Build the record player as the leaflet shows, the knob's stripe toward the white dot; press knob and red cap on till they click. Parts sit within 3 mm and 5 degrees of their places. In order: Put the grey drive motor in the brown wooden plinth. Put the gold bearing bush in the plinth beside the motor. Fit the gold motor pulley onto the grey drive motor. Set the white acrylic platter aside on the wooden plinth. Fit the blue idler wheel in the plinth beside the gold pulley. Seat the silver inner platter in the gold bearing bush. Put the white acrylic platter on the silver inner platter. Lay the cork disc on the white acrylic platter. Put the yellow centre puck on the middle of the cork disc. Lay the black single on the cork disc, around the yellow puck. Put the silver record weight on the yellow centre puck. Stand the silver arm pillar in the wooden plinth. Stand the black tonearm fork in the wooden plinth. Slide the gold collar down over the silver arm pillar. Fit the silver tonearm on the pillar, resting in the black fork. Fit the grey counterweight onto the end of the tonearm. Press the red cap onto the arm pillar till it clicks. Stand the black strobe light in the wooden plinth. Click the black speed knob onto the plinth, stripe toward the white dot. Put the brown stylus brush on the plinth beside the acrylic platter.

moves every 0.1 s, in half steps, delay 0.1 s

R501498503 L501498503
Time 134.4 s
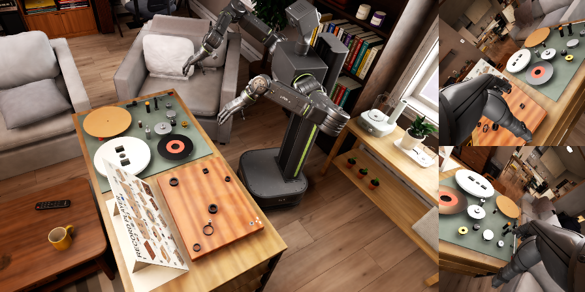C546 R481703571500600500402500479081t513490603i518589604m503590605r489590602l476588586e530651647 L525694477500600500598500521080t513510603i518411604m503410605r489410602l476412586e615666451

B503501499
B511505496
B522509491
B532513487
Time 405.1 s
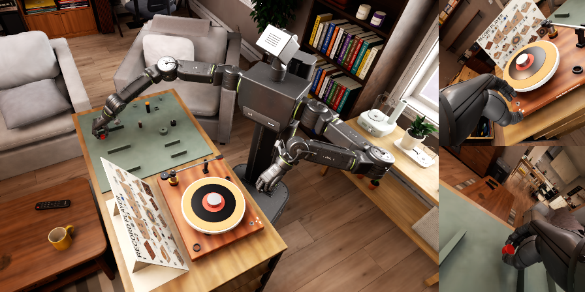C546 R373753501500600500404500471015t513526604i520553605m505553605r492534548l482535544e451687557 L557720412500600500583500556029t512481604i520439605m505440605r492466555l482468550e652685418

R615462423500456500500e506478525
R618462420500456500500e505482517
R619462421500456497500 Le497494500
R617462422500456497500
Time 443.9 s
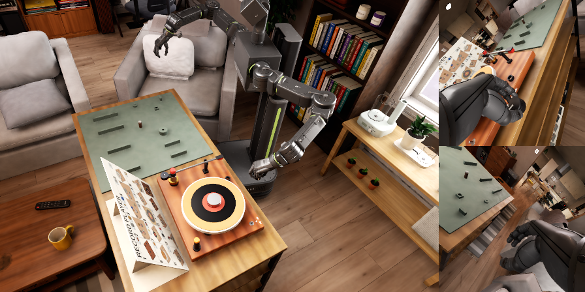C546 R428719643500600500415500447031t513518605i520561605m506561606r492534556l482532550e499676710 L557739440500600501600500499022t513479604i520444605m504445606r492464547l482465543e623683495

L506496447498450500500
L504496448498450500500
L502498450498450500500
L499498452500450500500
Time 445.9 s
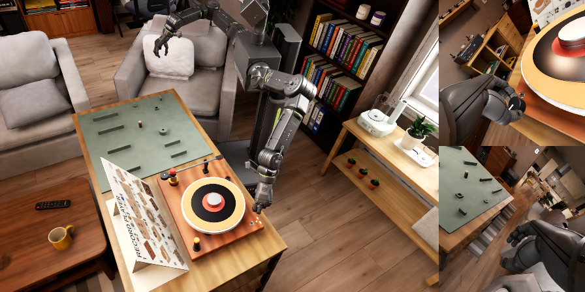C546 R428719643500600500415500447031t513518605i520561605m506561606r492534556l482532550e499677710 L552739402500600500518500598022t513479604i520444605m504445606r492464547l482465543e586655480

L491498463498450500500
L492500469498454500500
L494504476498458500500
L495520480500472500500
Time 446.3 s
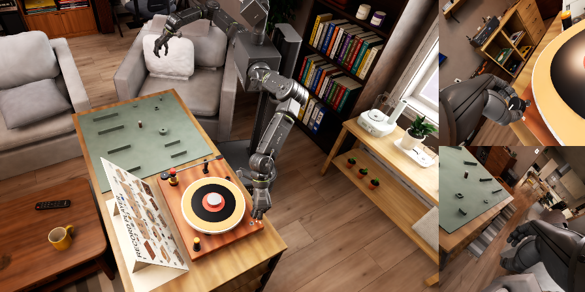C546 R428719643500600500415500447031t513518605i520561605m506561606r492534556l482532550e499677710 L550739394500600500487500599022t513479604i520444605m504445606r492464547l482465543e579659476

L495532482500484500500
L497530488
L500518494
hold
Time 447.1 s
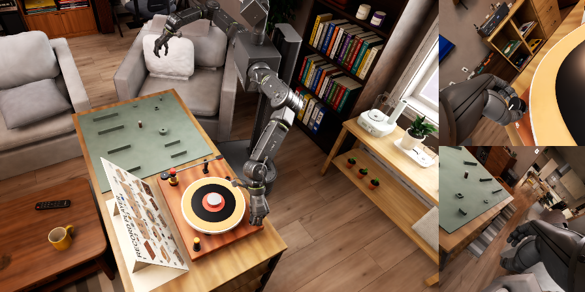C546 R428719643500600500415500447031t513518605i520561605m506561606r492534556l482532550e499677710 L549744391500600500474500596022t513479604i520444605m504445606r492464547l482465543e576666473

hold
L500498504
hold
hold
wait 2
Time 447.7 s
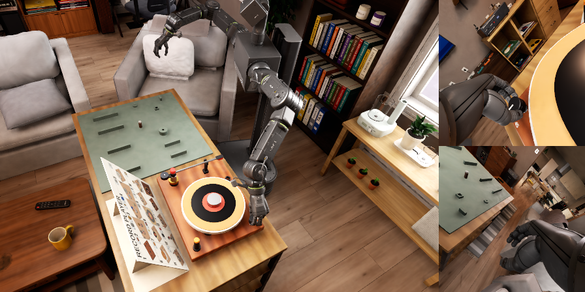C546 R428719643500600500415500447031t513518605i520561605m506561606r492534556l482532550e499677710 L548744391500600500474500597022t513479604i520444605m504445606r492464547l482465543e576665473

hold
L500498502498504500500
L500500502
L500502502500504500500
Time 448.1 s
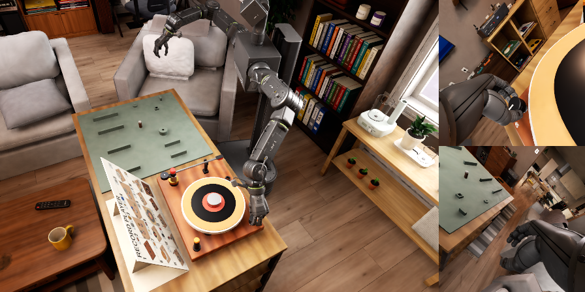C546 R428719643500600500415500447031t513518605i520561605m506561606r492534556l482532550e499677710 L548744391500600499475501597022t513479604i520444605m504445606r492464547l482465543e576665473

L502504502500504502500
L502508502
L502510502
L500512502500500500500
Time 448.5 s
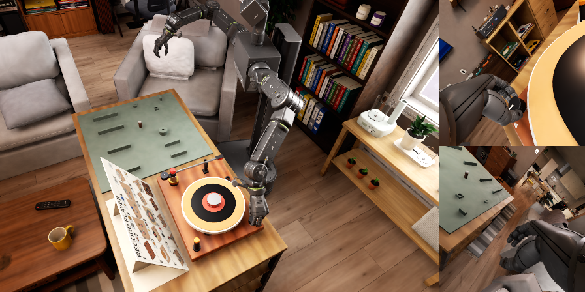C546 R428719643500600500415500447031t513518605i520561605m506561606r492534556l482532550e499677710 L548745391500600499477501597022t513479604i520444605m504445606r492464547l482465543e576666473

L500512502i497515495m501513494
L502512502
L502510502
Li498514496m499512495
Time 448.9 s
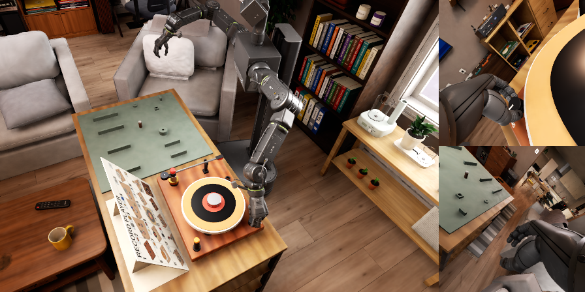C546 R428719643500600500415500447031t513518605i520561605m506561606r492534556l482532550e499677710 L548747391500600500477500597022t513479604i520444605m506445606r492464547l482465543e576667472

hold
hold
hold
L502506502500498500500
L502508502
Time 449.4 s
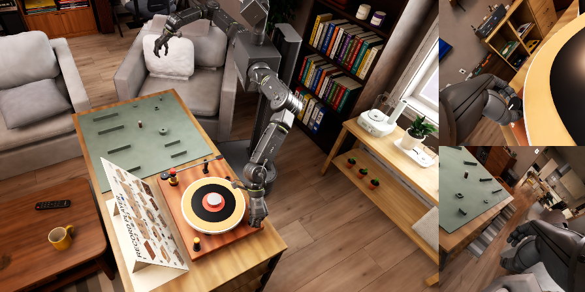C546 R428719643500600500415500447031t513518605i520561605m506561606r492534556l482532550e499677710 L548748391500600499477501597022t513479604i520444606m505445606r492464547l482465543e576668472

L500512502500496500500
L500514502500496500500
L502518502500496500500
L502520502500496500500
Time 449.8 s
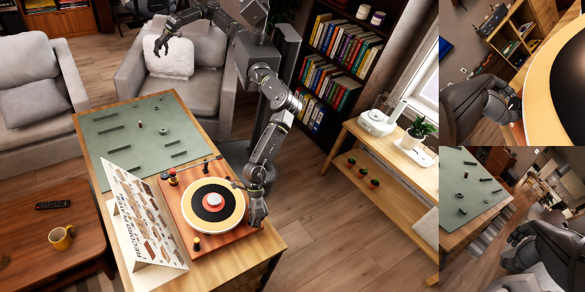C546 R428719643500600500415500447031t513518605i520561605m506561606r492534556l482532550e499677710 L548748391500600499475501597022t512479604i520444606m505445605r492464547l482465543e575668472

L502520502
hold
L502512500
L502504502
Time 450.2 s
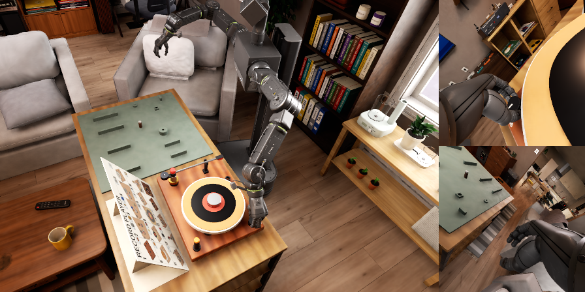C546 R428719643500600500415500447031t513518605i520561605m506561606r492534556l482532550e499677710 L548748391500600498473502596022t512478604i520444606m505444605r492464547l482465543e575669472

L502498502t503475491m500514494
L502494502
L502494502
hold
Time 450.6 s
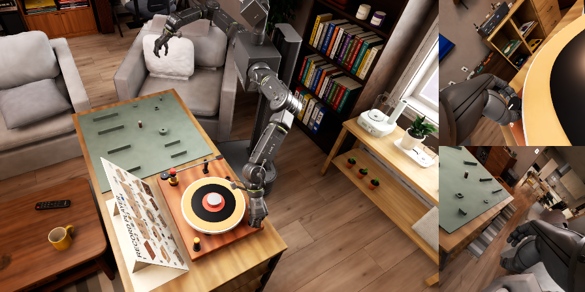C546 R428719643500600500415500447031t513518605i520561605m506561606r492534556l482532550e499677710 L548748391500600499473501596022t512479604i520444606m505444605r492464547l482465543e575668472

hold
hold
hold
L502494502
L502494504
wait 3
Lt501487497i499507498m500507498
Lt499500500i500501500m500501500
Lt500501500i500499500m500499500
Lt500501500i500499500m500499500
Lt500502499i499498499m500498499
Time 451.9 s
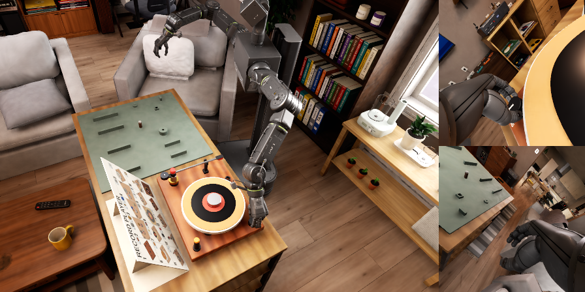C546 R428719642500600500415500447031t513518605i520561605m506561606r492534556l482532550e499677710 L548748391500600499473501596025t512480605i520442606m505443606r492464547l482465543e575667472

Li499498499m500498499
Lt500507500i499492499m500492499r500500501l500500501
Lt500505501i500493500m500494500r500503503l501502503
Li500496500r500502505l500502504
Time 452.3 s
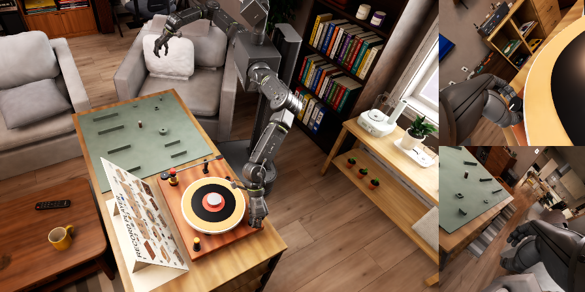C546 R428719643500600500415500447031t513518605i520561605m506561606r492534556l482532550e499677710 L548747391500600499473501596029t512482604i520440605m505440605r492464547l482465543e575667472

Lt500501500r500501503l500501502
L502486502i500501500r500500502l500500501
L502464502r500500502l500500501e498478506
L498434504e501458514
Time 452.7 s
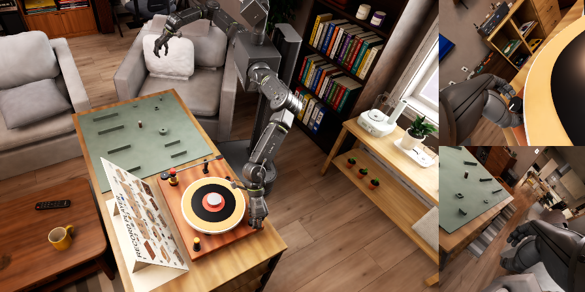C546 R428719643500600500415500447031t513518605i520561605m506561606r492534556l482532550e499677710 L548747391500600499473501596039t512487605i520434605m505435605r492466552l482467547e575667472

L491404511r500500502l500500501e503444520
L489406515r500500502l501500501e513452519
L493434513l501500502e525482512
Le534514502
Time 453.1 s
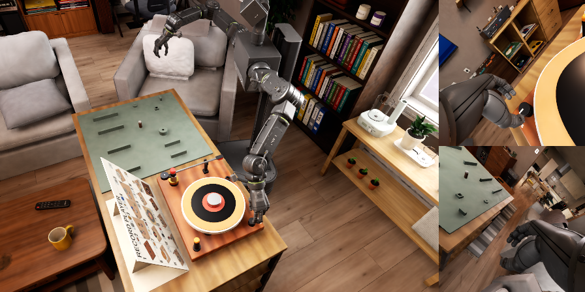C546 R428719642500600501415500447031t513518605i520561605m506561606r492534556l482532550e499677710 L548737392500600499473501596039t512487604i520435605m505435605r492466554l482467548e576660475

Le538534495
Ll500500501e538542493
L500498502t500499500i500501500m500501500e534542494
L485478517t500495500i500505500m500505500e526524498
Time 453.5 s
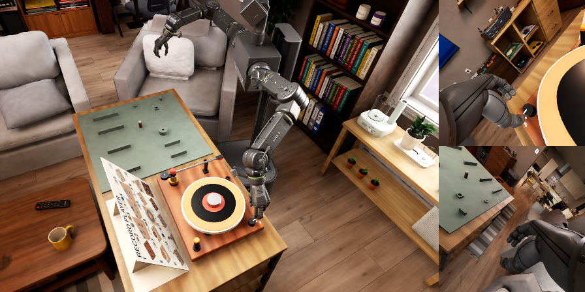C546 R428719643500600500415500447031t513518605i520561605m506561606r492534556l482532550e499677710 L547731393500600499473501596039t512487604i520435605m505435605r492466555l482467550e582663475

L463452541
L448442556500510500500t500498500i500502500m500501500
L442450564500522500500t501493499i500503500m500504499l500500499
L439470569502534500500t500498500i500501500m500501500l500501500
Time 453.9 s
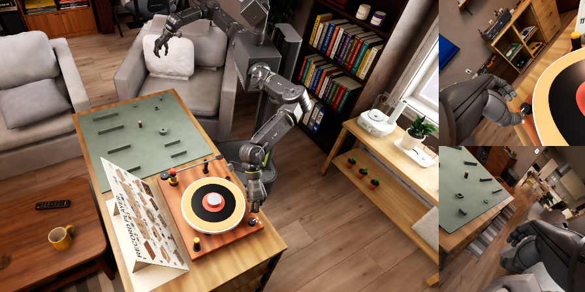C546 R428719642500600501415500447031t513518605i520561605m506561606r492534556l482532550e499677710 L544728396500600499473501596031t512483604i520439605m505439605r492466555l482467550e586664476

L431486573502540500500t501492499i500504500m500505499l500500499
L422498582502544500500t500501500i501500500m500499500l500500501
L412506591500542500500i500499500
L407510599500542502500
